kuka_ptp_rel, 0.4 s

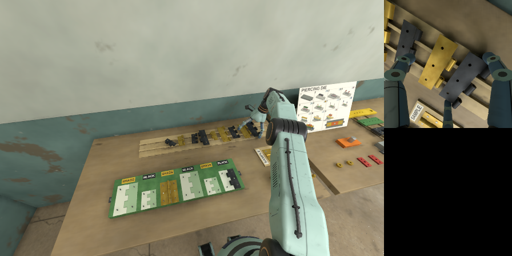R joints 31 71 28 16 82 57, 594 -306 880, 0 24 -97, -1 -97 -24, 142, tips 0 -77 147, 70 40 146, -70 40 146. Torso joints 285. Base. Head -12 46. Camera 51 194 1538, 68 -14 -72, -20 -98 0

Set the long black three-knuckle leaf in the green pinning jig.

PTP_REL {A1 0.00, A2 0.06, A3 -0.11, A4 0.00, A5 0.06, A6 0.02}
GRIP(119.6)
SET_thumb({thumb_x 0.0, thumb_y 7.5, thumb_z 2.8})
SET_index({index_x -10.5, index_y -6.9, index_z 3.4})
SET_middle({middle_x 10.4, middle_y -6.1, middle_z 3.3})
